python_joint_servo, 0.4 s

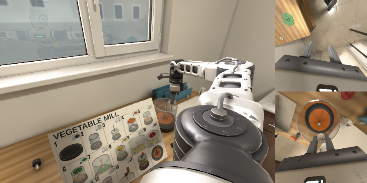R joints 85 104 -98 63 -83 79 -57, 196 -719 970, 0 0 -100, 26 -97 0, 25. L joints 94 63 -70 121 104 -109 91, 351 250 1138, 0 0 -100, -50 87 0, 49. Torso joints 476. Base. Head -62 29. Camera 83 -80 1376, 41 -77 -49, -88 -47 0
right.servo_j([1.476, 1.815, -1.712, 1.102, -1.443, 1.371, -0.989])
right.gripper.move(0.025)
left.servo_j([1.645, 1.093, -1.223, 2.111, 1.821, -1.903, 1.592])
left.gripper.move(0.049)
torso.move(0.476)
base.move(0.000, 0.000, 0.000)
head.move(-1.083, 0.510)

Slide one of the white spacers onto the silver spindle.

right.servo_j([1.462, 1.767, -1.722, 1.091, -1.433, 1.351, -0.934])
right.gripper.move(0.001)
